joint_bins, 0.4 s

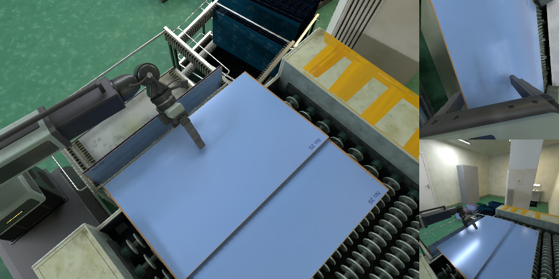R joints -83 161 -46 -85 -5, 319 675 827, 72 0 -69, 69 -1 72, 110. Torso joints 505. Camera 663 463 1737, -31 26 -91, 68 73 -2

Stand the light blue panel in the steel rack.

132 128 112 133 126 255 128
